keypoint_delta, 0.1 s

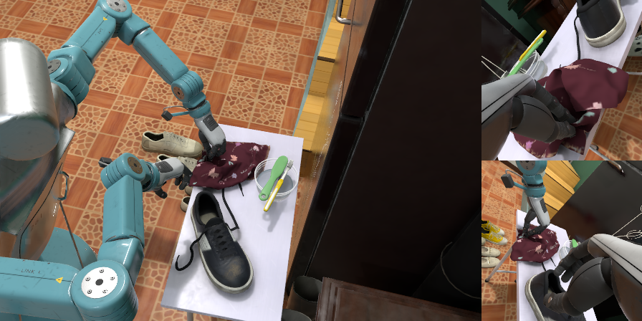R -102 1034 705, 7 99 7, 74 -10 67, 30, tips 15 24 124, 21 69 125, 4 69 126. L -10 1188 938, 1 100 -1, -78 1 63, 0, tips 14 -38 126, 22 -49 125, 4 -47 126. Camera 1807, 5 79 61, 100 -6 0

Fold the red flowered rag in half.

R500500500t500500500i500501500m500500500 L502478498498500505505500499t503471488i497517492m501509495
